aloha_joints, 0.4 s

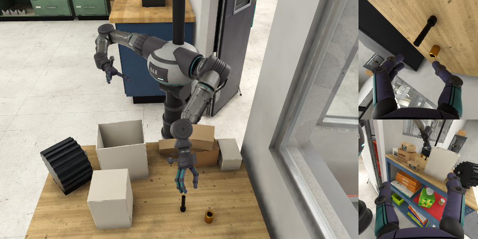R joints 140 89 28 139 -6 -27 -25, 245 -107 1006, 22 97 -11, 93 -17 33, 83, tips 0 -50 96, 8 49 97, -8 49 97. L joints 134 35 5 77 89 39 -143, 451 444 961, 44 56 -70, -89 14 -44, 43, tips 0 28 96, 8 -27 97, -8 -27 97. Torso joints 284. Camera 825 707 1607, -59 -48 -65, -64 76 2
[2.334, 0.613, 0.088, 1.348, 1.553, 0.678, -2.488, 0.52, 0.000, 0.028, 0.096, 0.008, -0.027, 0.097, -0.008, -0.027, 0.097, 2.441, 1.556, 0.484, 2.422, -0.113, -0.476, -0.441, 1.00, 0.000, -0.050, 0.096, 0.008, 0.049, 0.097, -0.008, 0.049, 0.097, 0.284]

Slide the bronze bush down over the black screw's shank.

[2.310, 0.707, 0.163, 1.195, 1.738, 0.719, -2.052, 0.52, 0.000, 0.028, 0.096, 0.008, -0.026, 0.096, -0.008, -0.027, 0.097, 2.441, 1.556, 0.484, 2.422, -0.113, -0.476, -0.441, 1.00, 0.000, -0.050, 0.096, 0.008, 0.049, 0.097, -0.008, 0.049, 0.097, 0.284]
